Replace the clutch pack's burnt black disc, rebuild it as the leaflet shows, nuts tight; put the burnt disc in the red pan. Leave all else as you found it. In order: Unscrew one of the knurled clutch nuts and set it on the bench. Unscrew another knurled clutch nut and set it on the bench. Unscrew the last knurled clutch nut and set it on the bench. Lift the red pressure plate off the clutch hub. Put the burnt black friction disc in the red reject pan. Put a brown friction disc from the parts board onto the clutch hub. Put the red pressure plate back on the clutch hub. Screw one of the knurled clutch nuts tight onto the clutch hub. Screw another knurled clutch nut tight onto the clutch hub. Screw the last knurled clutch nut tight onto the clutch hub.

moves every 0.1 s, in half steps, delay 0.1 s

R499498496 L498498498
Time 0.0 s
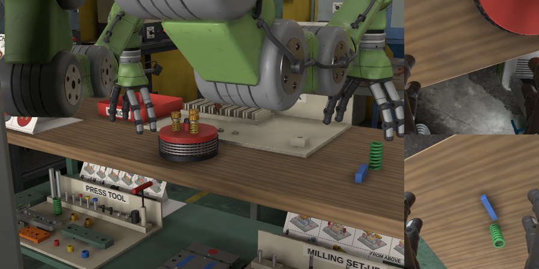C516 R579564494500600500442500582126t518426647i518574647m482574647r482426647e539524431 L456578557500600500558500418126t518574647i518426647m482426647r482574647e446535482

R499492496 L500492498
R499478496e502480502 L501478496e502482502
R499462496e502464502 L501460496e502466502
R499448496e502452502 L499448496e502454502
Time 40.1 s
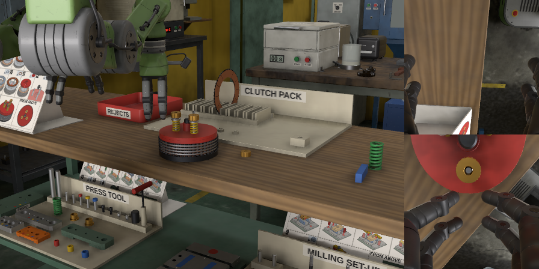C516 R471572561500600499503499400024t518480646i518520647m482520647r482480647e459522488 L415565582501600500446500416126t518574647i518426647m482426647r482574647e379527519

R592500480
R538498457i500490498
R452500455
R399498477i500503501
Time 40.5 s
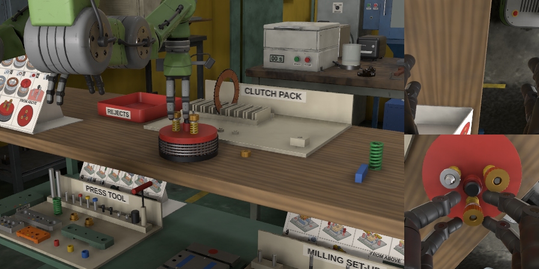C516 R484573558500600500503500400021t518480646i518517646m482520647r482479647e461523483 L416565583500600499446500416126t518574647i518426647m482426647r482574647e379527519

R409496514
R464500537t499509498
R549496539t500502500i500501500
R605502516
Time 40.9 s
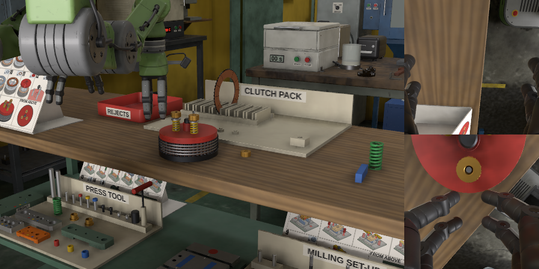C516 R471572561500600499503499400023t518480646i518519647m482520647r482480647e459523488 L415565582501600500446500416126t518574647i518426647m482426647r482574647e379527519

R592500480t500499500
R540498457i500490498
R452500455
R399498477i500503501
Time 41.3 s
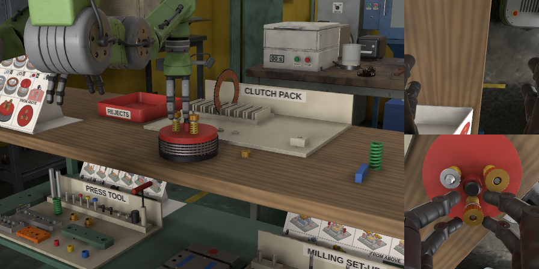C516 R484573558499600500503500400021t518480646i518517646m482520647r482479647e461524483 L416565583500600499446500416126t518574647i518426647m482426647r482574647e379527519

R411496514t500501500
R464500537t499509499
R547496538t500502500
R605500516
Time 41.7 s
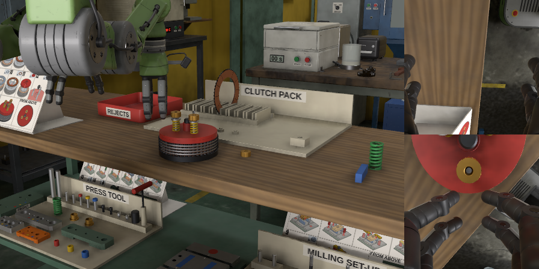C516 R471572560501600500503500400024t519480647i518519646m482520647r482480647e458524486 L415565582500600500446500416126t518574647i518426647m482426647r482574647e379527519

R590500480
R540500457i500490498
R452500457
R399496477i500503501
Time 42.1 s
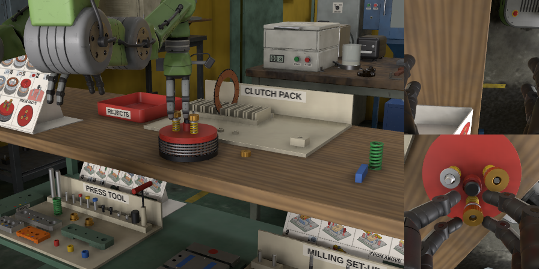C516 R484572558499600500503500400020t519480647i518517646m482520647r482479647e461524483 L416565583500600500446500416126t518574647i518426647m482426647r482574647e379527519

R409496514
R464500537t499509498
R549498539t500502499
R605502516
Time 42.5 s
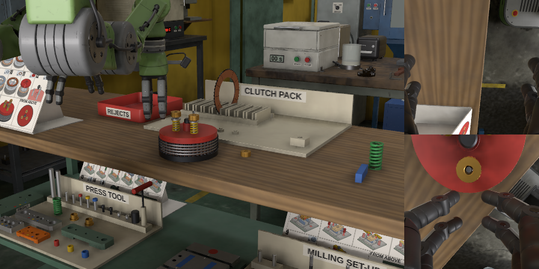C516 R471572561500600499503499400023t519480647i518519646m482520647r482480647e459523488 L415565582501600500446500416126t518574647i518426647m482426647r482574647e379527519

R590500480
R538498457i500490498
R454500458i500497499
R399498477
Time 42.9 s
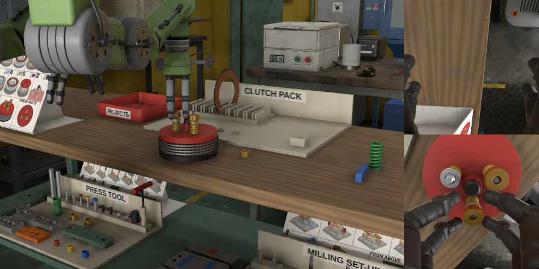C516 R484572558500600500503500400021t519480646i518517646m482520647r482479647e461524483 L416565583500600499446500416126t518574647i518426647m482426647r482574647e379527519

R409496514
R462500537t498509499
R549498539t499502500
R605500516
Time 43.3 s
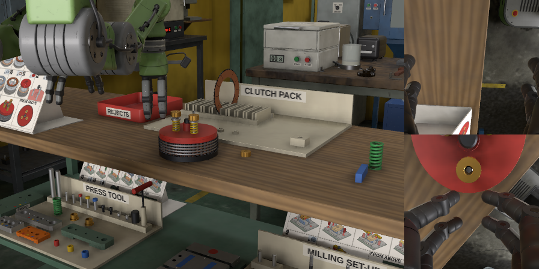C516 R471572561500600499503499400023t518480647i518520646m482520647r482480647e459523488 L415565582501600500446500416126t518574647i518426647m482426647r482574647e379527519

R592500480
R540498457i500490499
R452500457i500497500
R399498477
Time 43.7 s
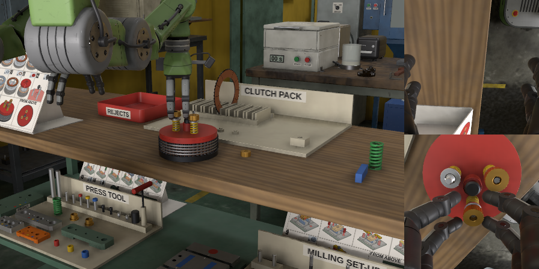C516 R484572558500600500503500400020t518480647i518516646m482520647r482479647e461524484 L416565583500600499446500416126t518574647i518426647m482426647r482574647e379527519

R409496514
R464500537t499508498
R547498538
R605500516t501500500
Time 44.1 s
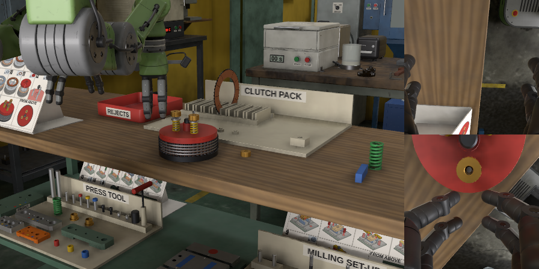C516 R471572561500600499503499400023t518480647i518520647m482520647r482480647e459523488 L415565582501600500446500416126t518574647i518426647m482426647r482574647e379527519

R592500478t500499500
R540498457i500490498
R452500457
R398498479i500504501
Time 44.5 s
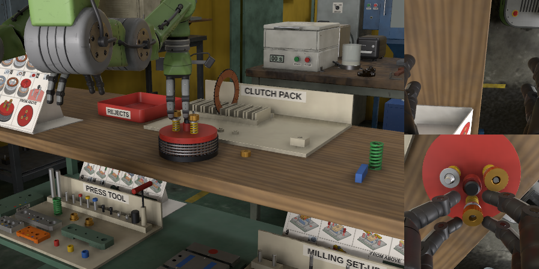C516 R484572558500600500503500400021t518480647i518517646m482520647r482479647e461524484 L416565583500600499446500416126t518574647i518426647m482426647r482574647e379527519

R411496514t500501500
R466500538t500509498
R547498538t500502500
R603500515
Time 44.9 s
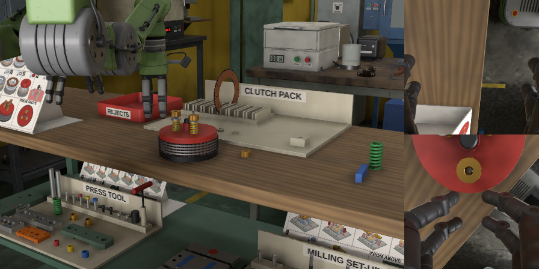C516 R471572560500600500503500400024t518480647i518520647m482520647r482480647e458524486 L415565582500600500446500416126t518574647i518426647m482426647r482574647e379527519

R592500478
R545496458i500490498
R483498472
R453498498
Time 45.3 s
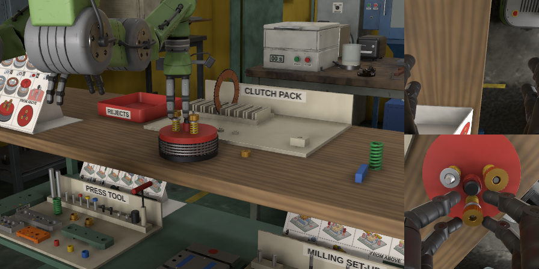C516 R485572558499600500503500400019t518480647i518515645m482520647r482479647e462524485 L416565583500600500446500416126t518574647i518426647m482426647r482574647e379527519

R457498509i500504501
Re494480501
Ri500501500
Re499484496
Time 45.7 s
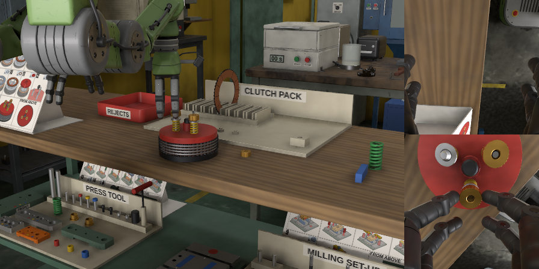C516 R478572559500600499503499400025t518479647i518520647m482520647r482480647e460523486 L416565582500600500446500416126t518574647i518426647m482426647r482574647e379527519

hold
R499498496
R493498494
R469498483
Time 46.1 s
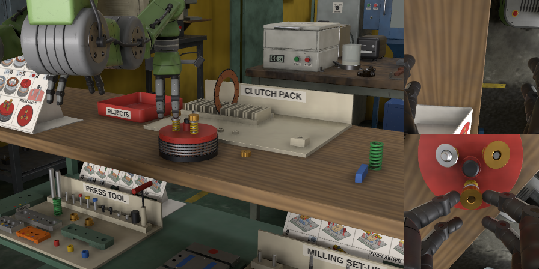C516 R478572559500600500503500400025t518480647i518520646m482520647r482480647e460522485 L416565582500600500446500416126t518574647i518426647m482426647r482574647e379527519

R446498476
R455498501t500501499
R489498532
R554498536
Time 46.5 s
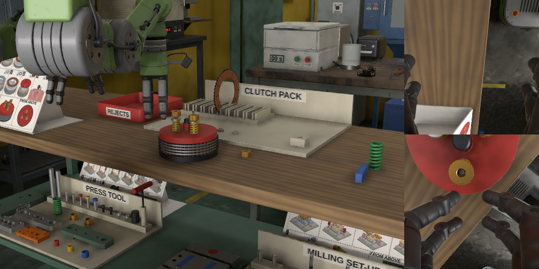C516 R470571559500600500503500400024t518480647i518520646m482520647r482480647e457522486 L416565582500600500446500416126t518574647i518426647m482426647r482574647e379527519

R603500515
R588500480
R534496456i500491498
R452498455
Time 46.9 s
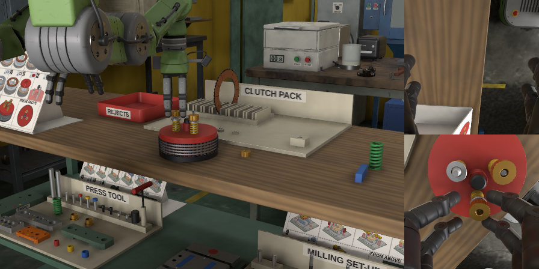C516 R485572560499600499503499400024t518480646i518520646m482520647r482480647e463522485 L416565583500600500446500416126t518574647i518426647m482426647r482574647e379527519

R399498477i500502501
R409498514e471496510 Le502502502
R464500537t499510499
R547498538t500503500
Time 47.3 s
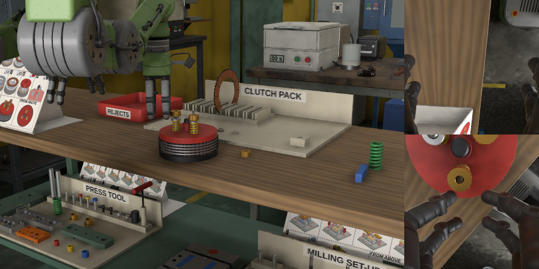C516 R471572557500600500503500400025t519478647i518519646m482520647r482480647e457523483 L416565582500600500446500416126t518574647i518426647m482426647r482574647e379527519

R603502517t500501500
R590500480t500499500
R542498458i500491498
R484498470
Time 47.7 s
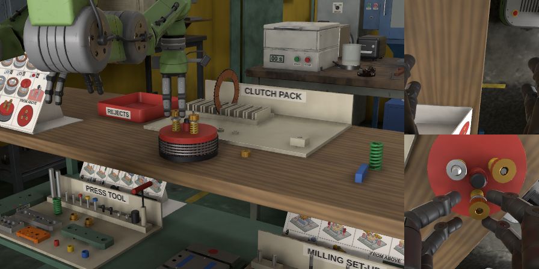C516 R485572560499600499503499400024t518480647i518520647m482520647r482480647e463521485 L416565583500600500446500416126t518574647i518426647m482426647r482574647e379528519

R453496498i500504501
R457498509
hold
Rt500502499
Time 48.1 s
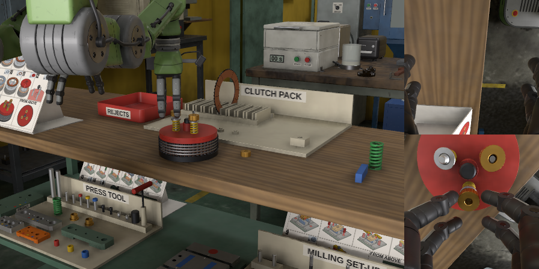C516 R478571559500600500503500400025t518478647i518520646m482520647r482480647e460521485 L416565582500600500446500416126t518574647i518426647m482426647r482574647e379528519

Rt500502499
R501498496
hold
Rt500500501i500495500m500494500r500505500
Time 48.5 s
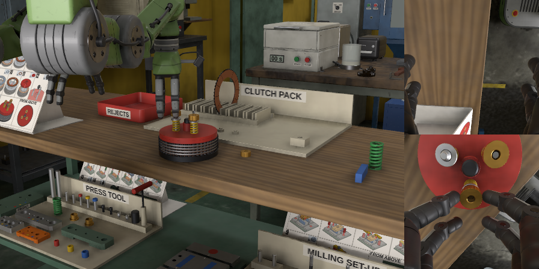C516 R478571559500600499503499400025t518480646i518520646m482520647r482480647e460521485 L416565583500600500446500416126t518574647i518426647m482426647r482574647e379528519

Rt500500501
R500498498t500501500m500494500r500505500
Rt500502499i500499499m500498499
Rt500507497i500493497m500493497r500506497
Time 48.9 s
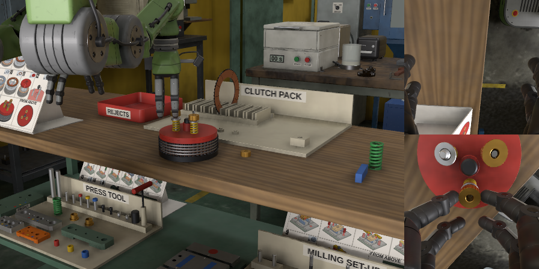C516 R478571559500600499503499400023t518479647i518518647m482515647r482485647e460521485 L416565582500600500446500416126t518574647i518426647m482426647r482574647e379528519

Rt500511496i500487495m500488495r500511495
Rt500513495i500482493m500485493r500515493
Rt500512496m500489495r500511495
Rt500512496r500507497
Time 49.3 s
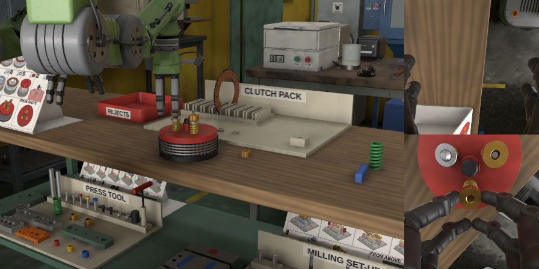C516 R478571559500600499503499400020t518481646i518517646m482506643r482493643e460521485 L416565582500600500446500416126t518574647i518426647m482426647r482574647e379528519

hold
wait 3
R500496498
R500494498
R498494498
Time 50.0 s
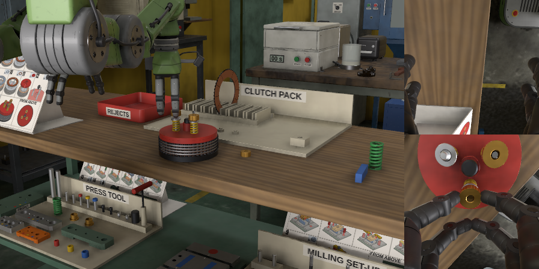C516 R478571559500600499503499400020t518481646i518517646m482505643r482493643e460521485 L416565582500600500446500416126t518574647i518426647m482426647r482574647e379528519

R499494496
hold
R500494498
R500492498
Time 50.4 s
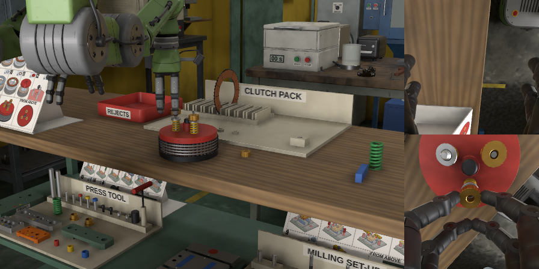C516 R478570559500600500503500400020t518481646i518517646m482505643r482493643e460521485 L416565582500600500446500416126t518574647i518426647m482426647r482574647e379528519

R503484496500506500500
R506474489500516500500
R516470481500534500500
R527482471500556500500
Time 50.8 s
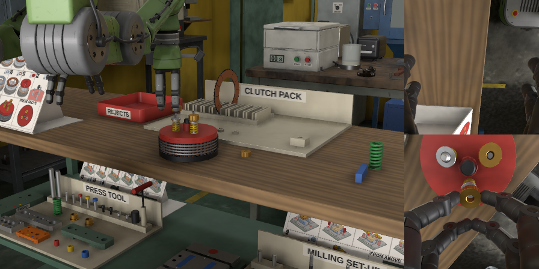C516 R479566558500600500495500400020t518481646i518517646m482505643r482493643e461519484 L416565583500600500446500416126t518574647i518426647m482426647r482574647e379528519

R534494464500570500500
R537500461500576500500
R539500461500578500500
R539500461500578500500
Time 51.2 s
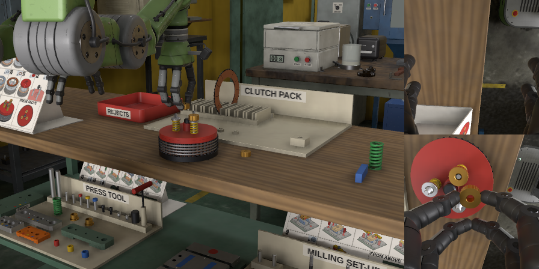C516 R486565551500600500448500415020t518481646i518517646m482505643r482493643e463523479 L416565582500600500446500416126t518574647i518426647m482426647r482574647e379528519

R537498461498576500500
R535498460498576500500
R536498463498578500500
R536500463500578500500
